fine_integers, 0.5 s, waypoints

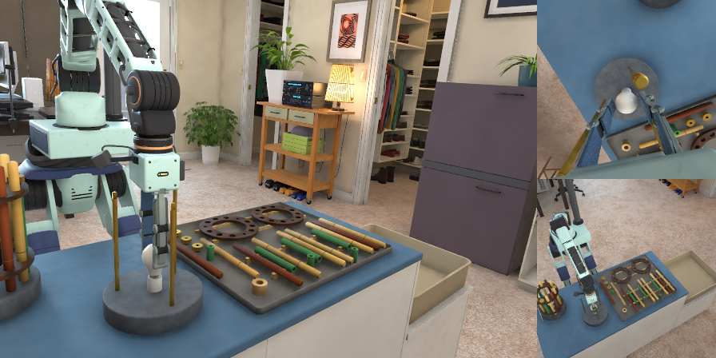R 629 -68 817, 0 0 -100, -99 15 0, 53. Base. Camera 1232 -363 1131, -71 66 -25, 67 74 7
62864,-6753,81659,-20501,23753,-12,5318,0,0,0

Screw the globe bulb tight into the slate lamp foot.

62792,-6683,81678,-25895,17707,-37,3823,-16,-9,0
